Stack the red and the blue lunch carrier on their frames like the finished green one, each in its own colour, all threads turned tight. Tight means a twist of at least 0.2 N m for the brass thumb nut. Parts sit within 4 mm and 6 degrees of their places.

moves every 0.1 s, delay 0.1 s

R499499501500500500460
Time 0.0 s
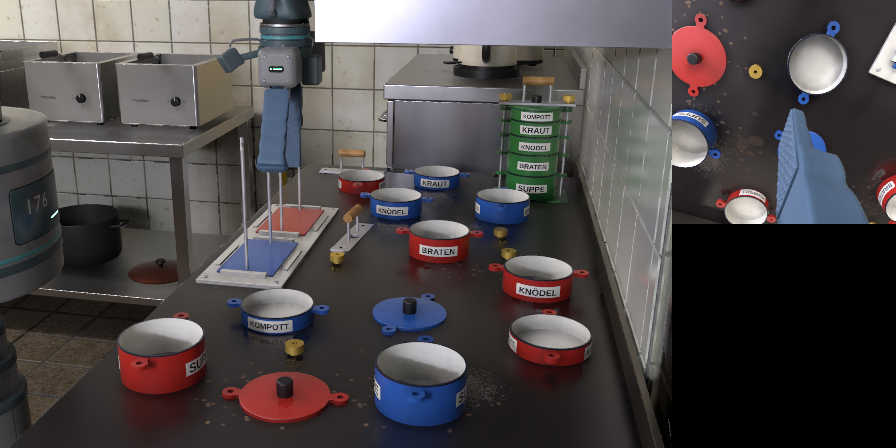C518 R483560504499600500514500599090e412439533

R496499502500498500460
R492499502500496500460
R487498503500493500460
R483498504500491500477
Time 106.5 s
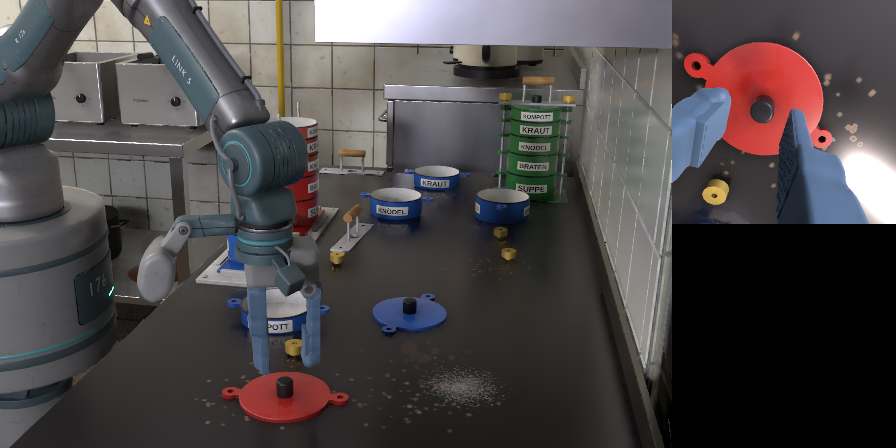C518 R478612461499600500401499484040e423492515

hold
hold
R500498503
hold
hold
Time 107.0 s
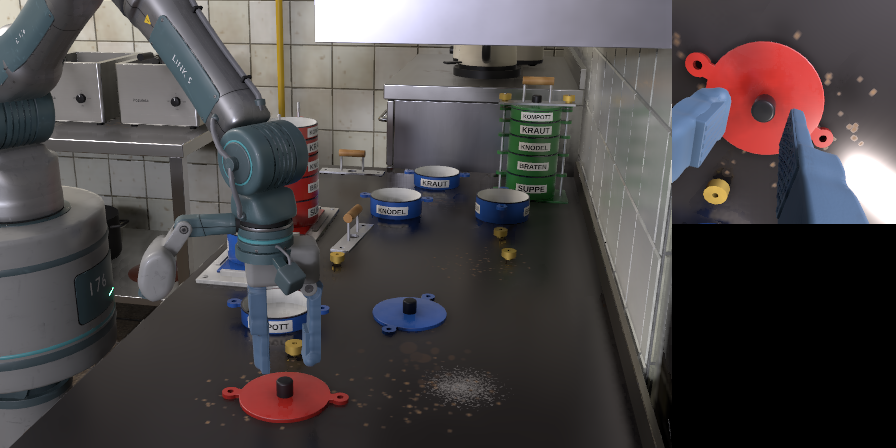C518 R478611462499600500401499484040e423491515

hold
R499505501
R499511502
R499515503
R500514502
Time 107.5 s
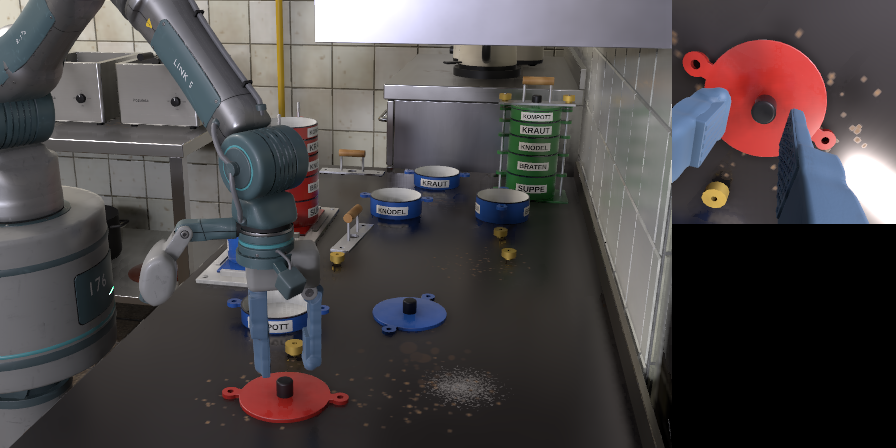C518 R478614462499600500401499484040e424492515

R502512502
R504509502
R504506502
R503505501
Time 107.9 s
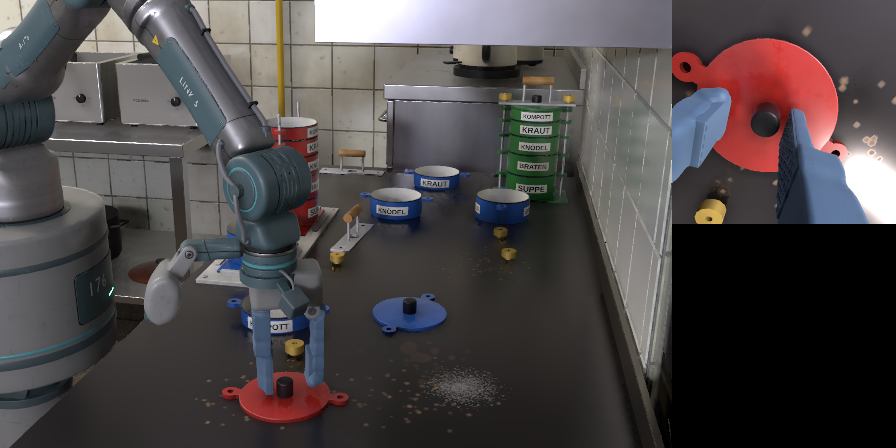C518 R479619462499600500401499484040e426496514

hold
hold
hold
R499499501500500499460
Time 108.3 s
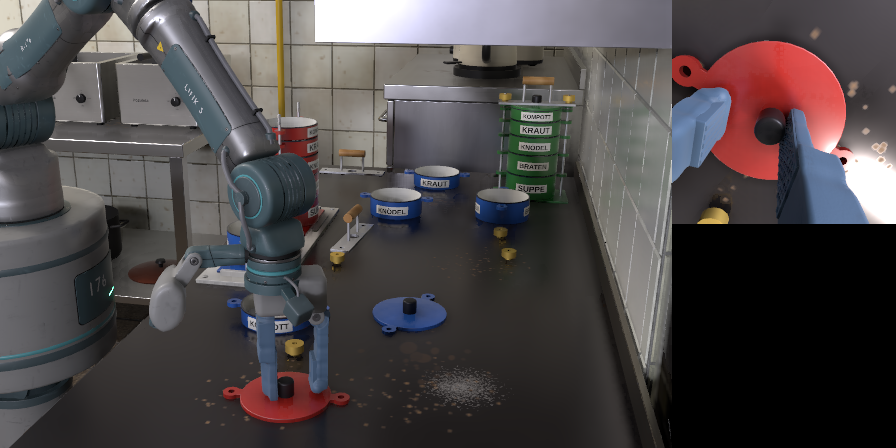C518 R480621462499600500401499484040e426497513

hold
hold
hold
hold
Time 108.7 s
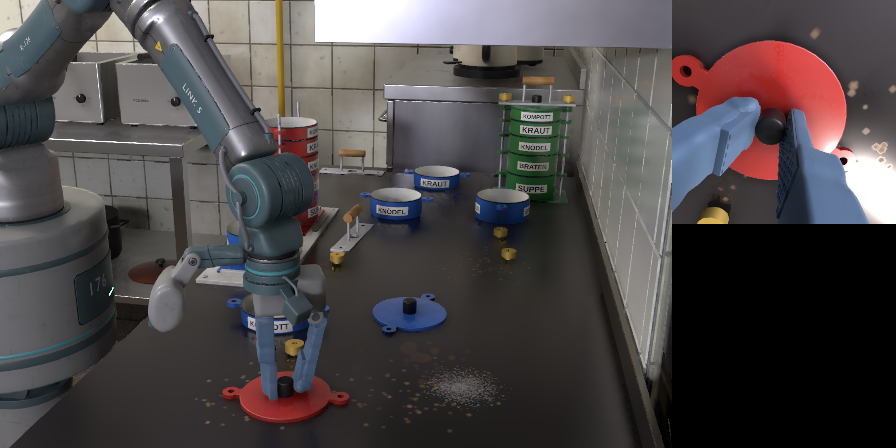C518 R480621462499600500401499484019e426497513

hold
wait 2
R500491501
R500482502
R499474509500498500500
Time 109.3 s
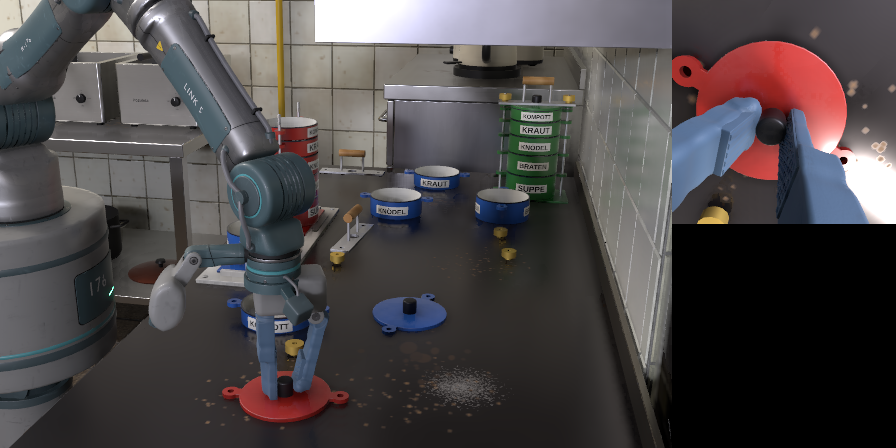C518 R480621463499600500401499484019e426496513

R499473519499496500500
R500474533499492500500
R500474544499489499500
R499476551499488499500
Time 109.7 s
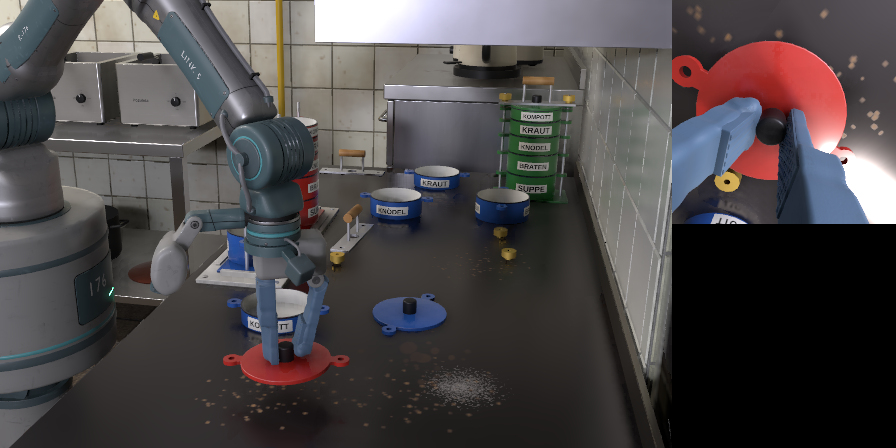C518 R481611469500600499402500478019e423488520

R500477553499487499500
R500479554499487500500
R500479555499487500500
R500479555499487499500
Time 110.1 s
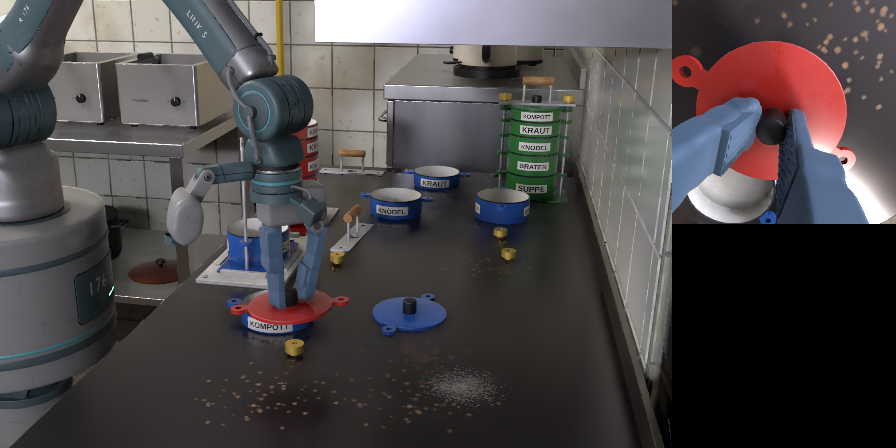C518 R481602491501600497408500461019e420476534

R501479555500487499500
R502479554500487499500
R503479554500486499500
R505477554500486500500
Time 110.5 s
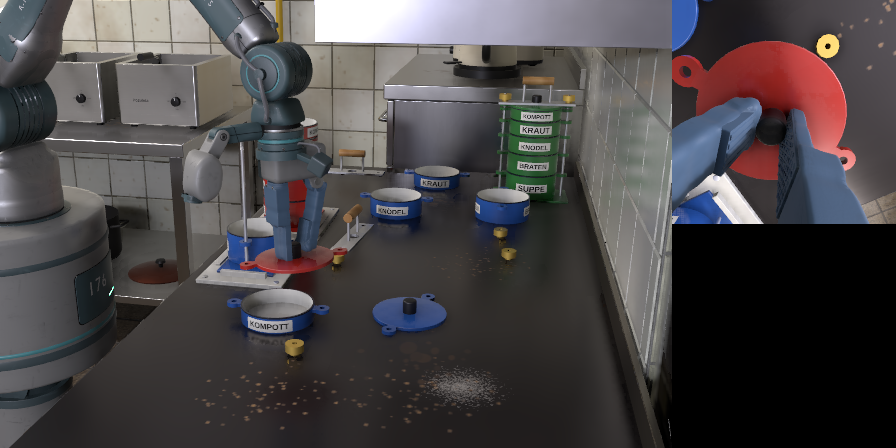C518 R482594513503600495417500444019e414467547

R506477553500487500500
R505477553500487500500
R504476553500487500500
R504475553500487500500
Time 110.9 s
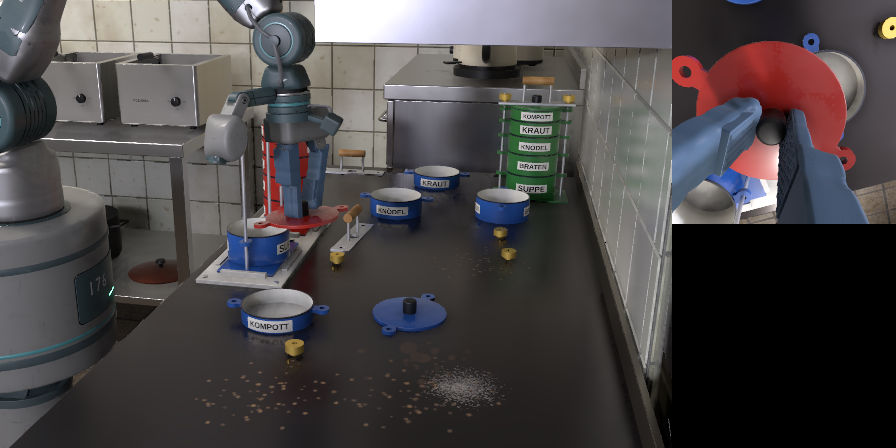C518 R484585534504600495429499430019e409462558

R504476553500487499500
R503476553500487499500
R503476553500487499500
R502475553500487499500
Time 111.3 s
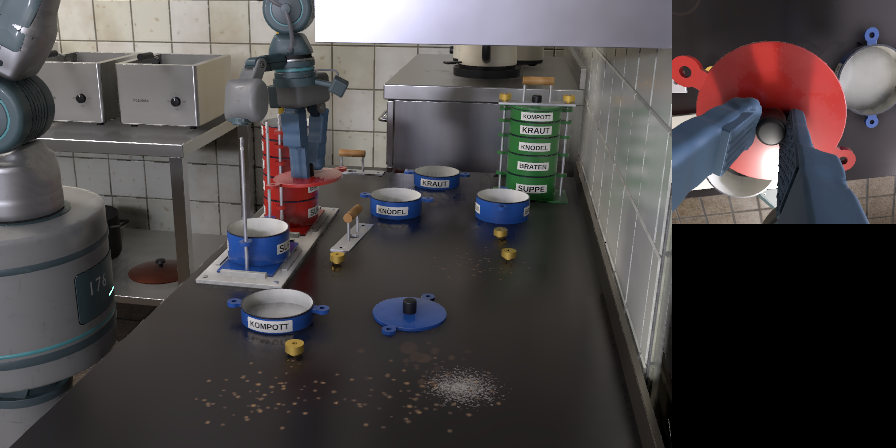C518 R486576556506600494443499418019e403459567

R502475553500487499500
R501475553500487499500
R501475552501487500500
R499473551501487501500
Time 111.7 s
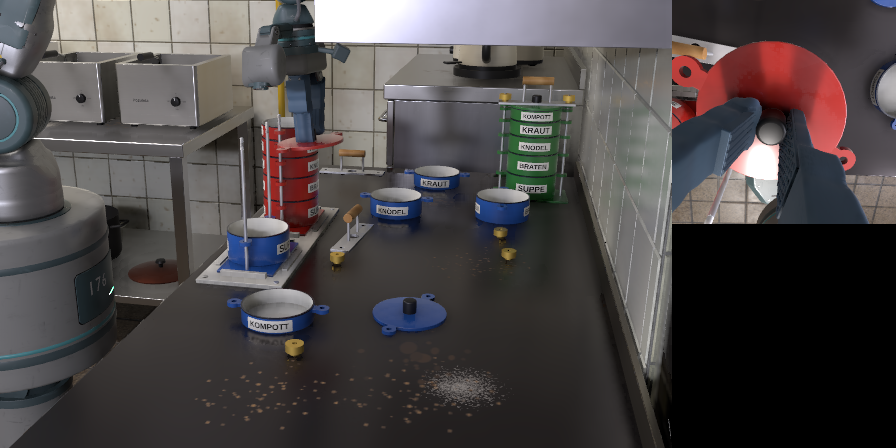C518 R487566577508600494459498409019e399457574

R496473551501486502500
R491477552501486503500
R486483553501486503500
R480490553501487504500
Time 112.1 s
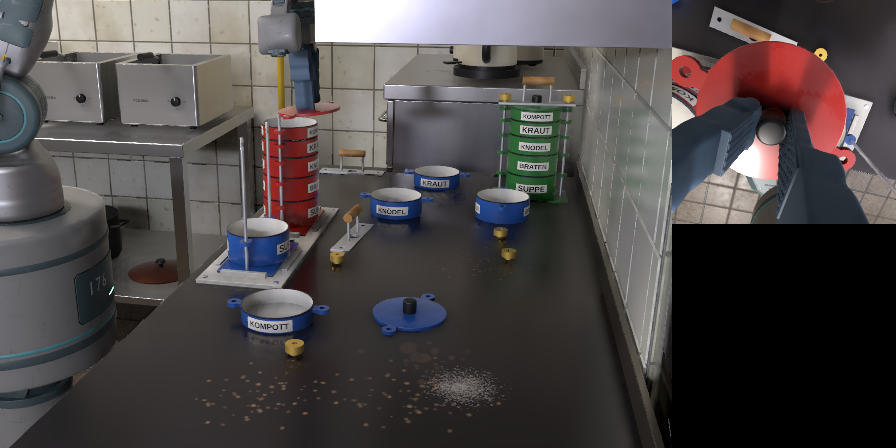C518 R486556598507600496478497402019e396456580

R477496552501487504500
R478500547501488504500
R480502540501490504500
R484502530501493503500
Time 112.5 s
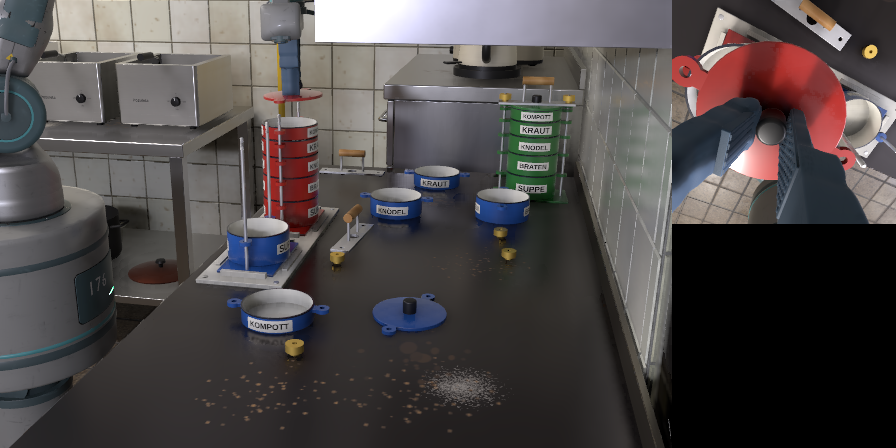C518 R478554620502600496496496400019e395457586

R489501521501495502500
R494500510501497501500
R497499503
hold
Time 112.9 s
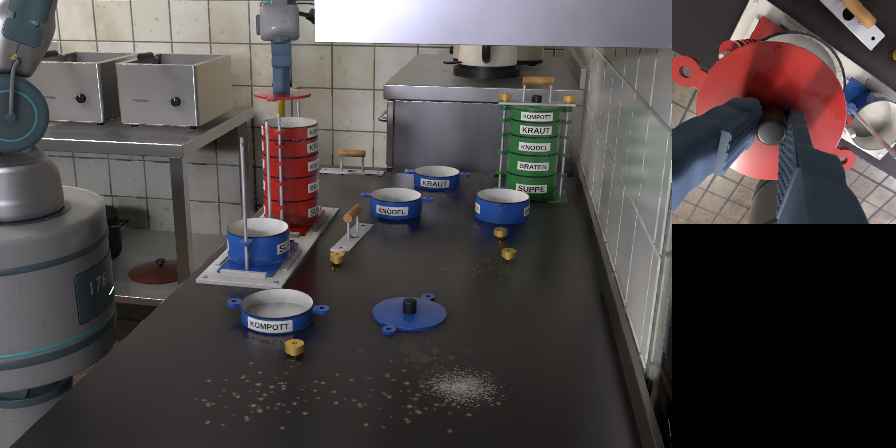C518 R474556629499600497505497400019e396457589

hold
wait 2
R499498497
hold
hold
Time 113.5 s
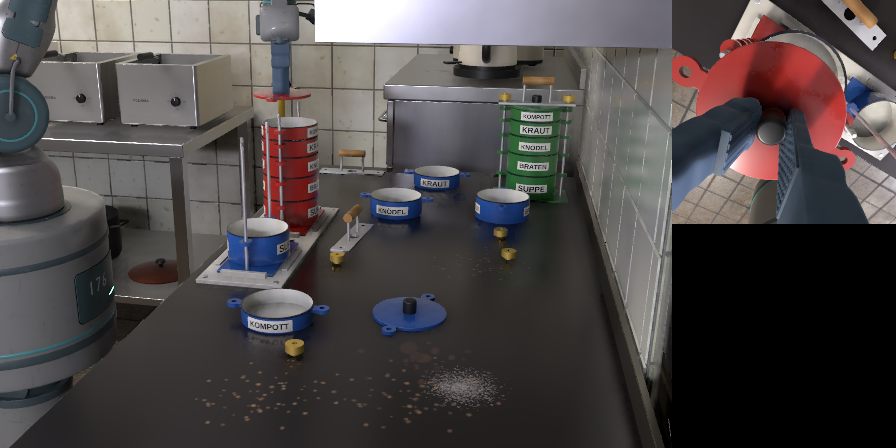C518 R474556629499600497505497400019e396457589

hold
R503500495
R507502491
R509505490
R506508492
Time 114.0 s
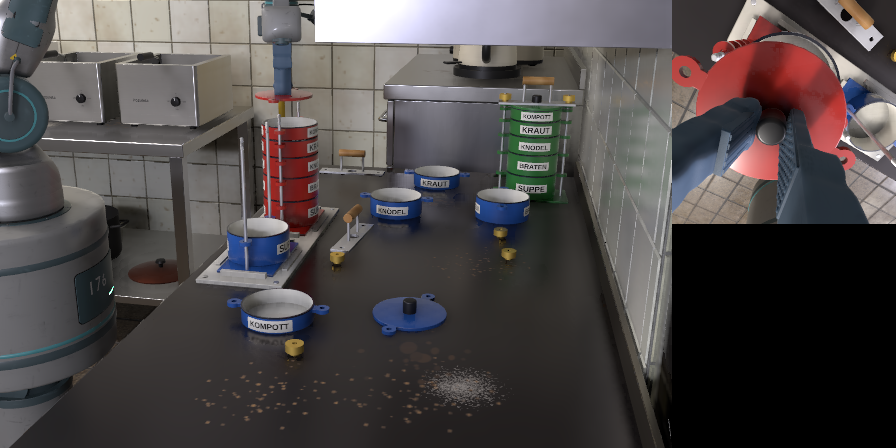C518 R475556627499600497505497400019e397457589

R503509496
R500508498
R499508499
R498507499
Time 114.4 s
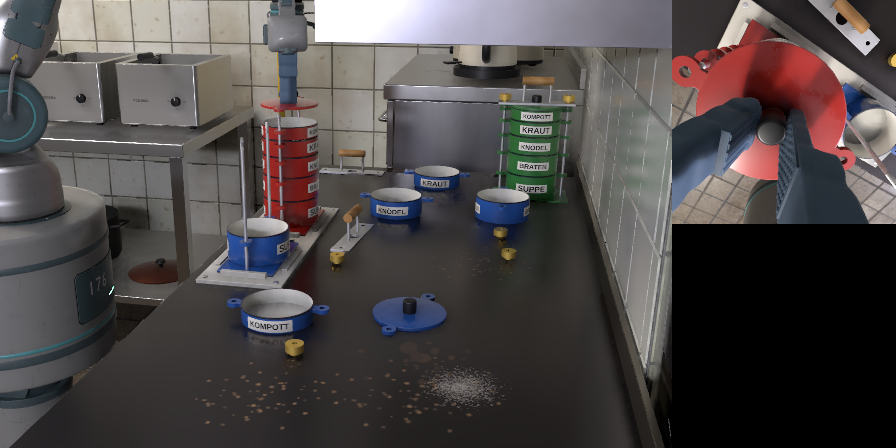C518 R477560625499600497505497400019e399458589

R499504500
hold
hold
hold
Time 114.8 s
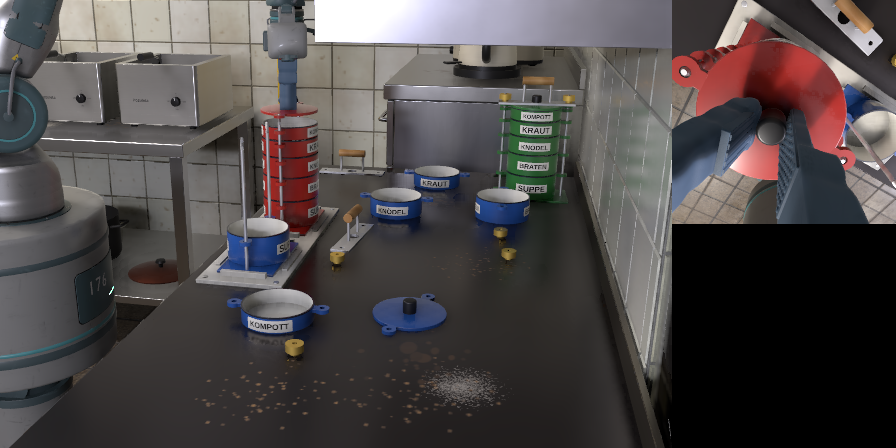C518 R477563626499600497505497400019e400459589

R499505499
R499512499
R499514499
R499509499
R498504499
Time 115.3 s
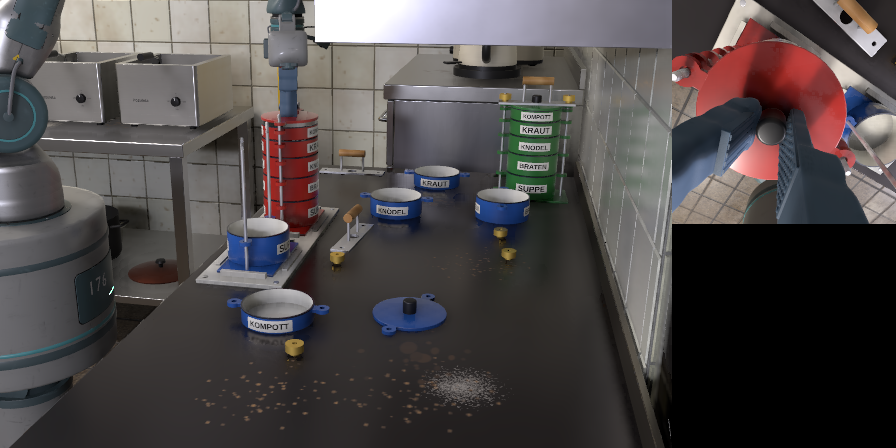C518 R477567625499600497505497400019e401459590

R499500499
hold
hold
R499499499501500500514
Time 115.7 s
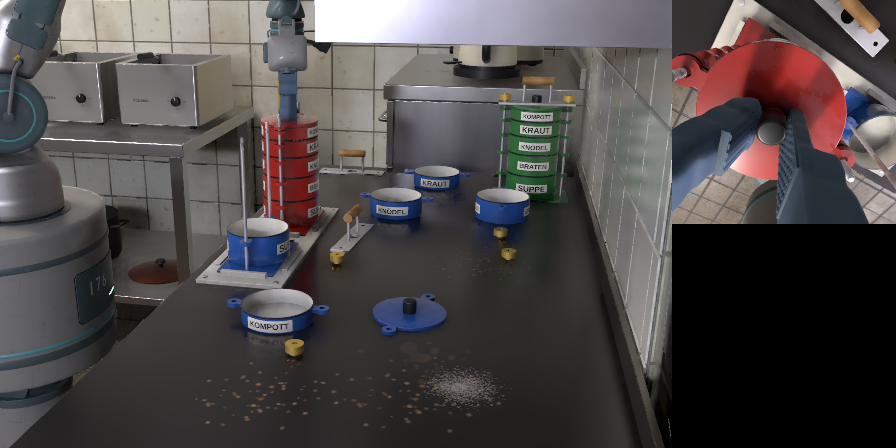C518 R477568625499600497505497400019e401460590

hold
hold
hold
hold
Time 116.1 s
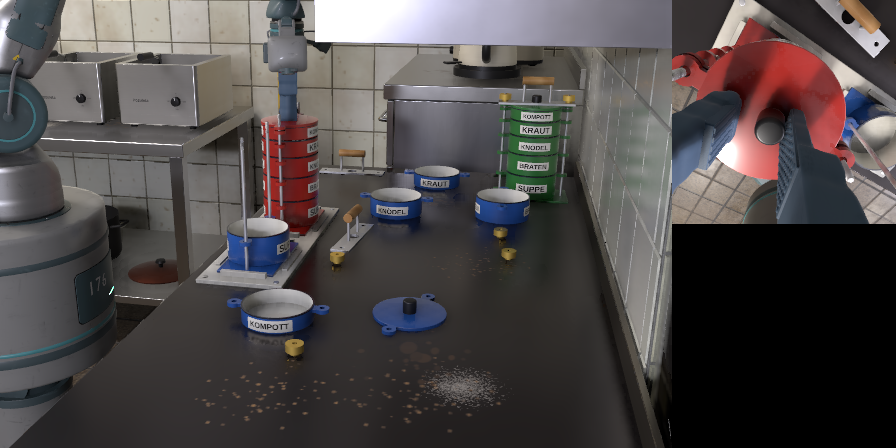C518 R477568625499600498505498400033e401459590

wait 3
R499493498
R499486496500500500507
R500478497
R502474501500501500500
R506475509501502499500
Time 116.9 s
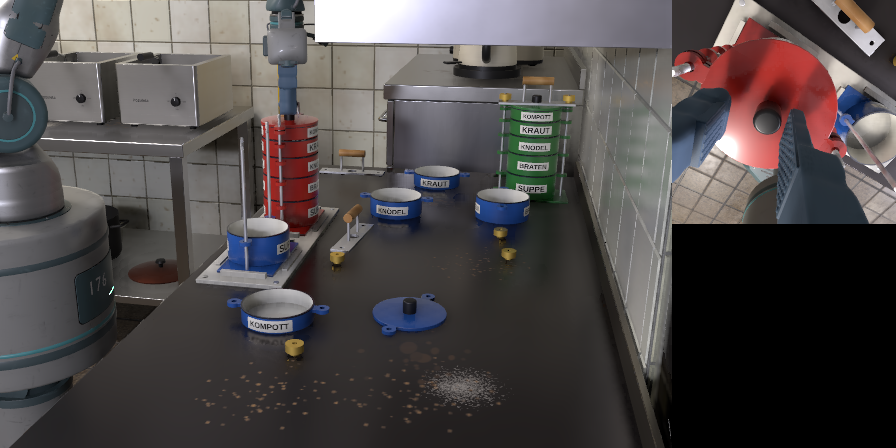C518 R477563625499600498505498400040e400459589

R510480515502503498500
R510487515502503498500
R508493512
R504496507501501499500
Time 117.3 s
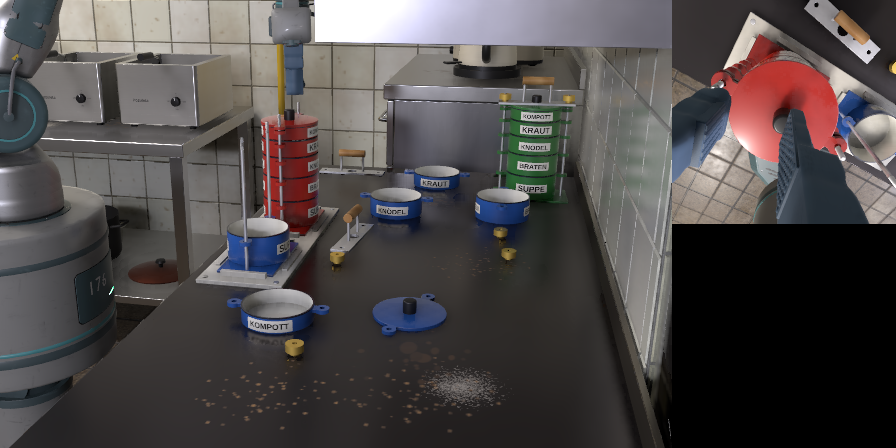C518 R481556629501600500501500400040e400459590

hold
hold
hold
B500501500
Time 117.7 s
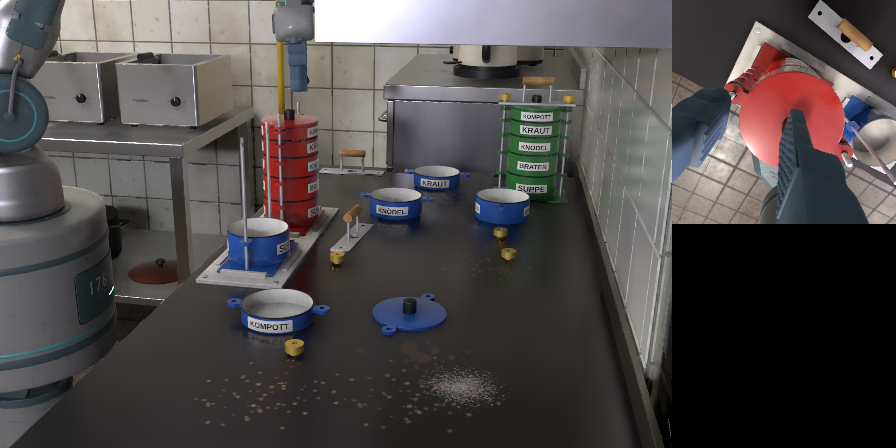C518 R482555631502600500500500400040e401459590

B499507500
B497519500
B495533500
B493546500
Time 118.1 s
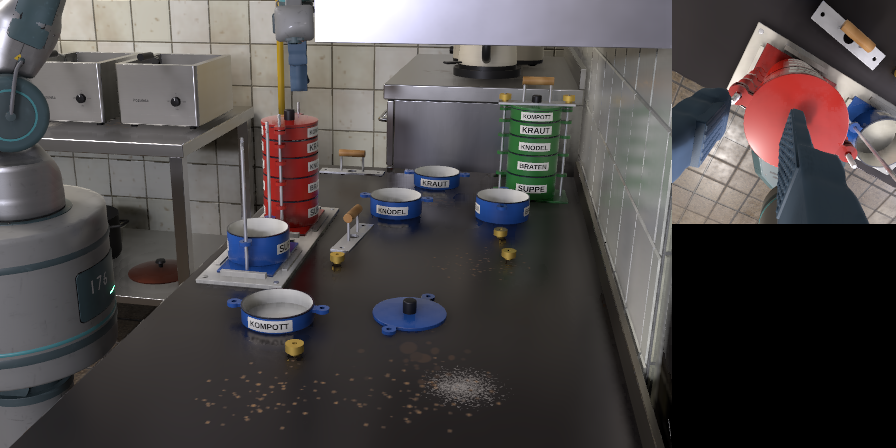C518 R482555634502600501500501400040e401459594

B492555500
B490562500
B490565500
B490564500
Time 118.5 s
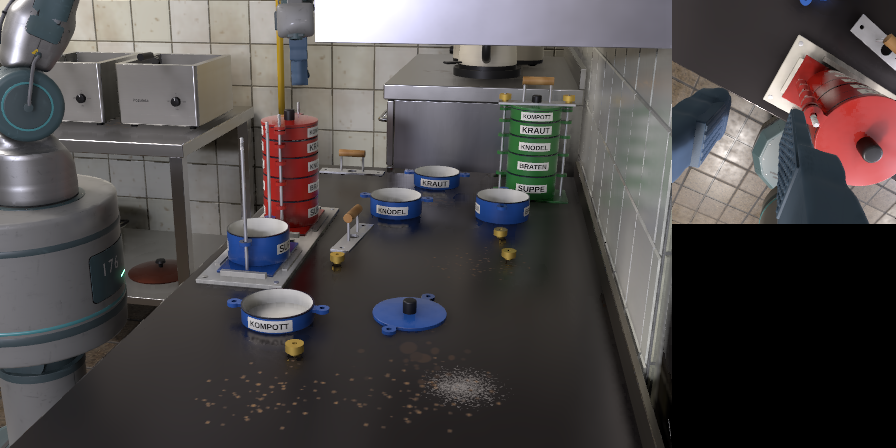C518 R482555656502600501500501400040e400459615

B491560501
B492553501
B494543500
B495530500
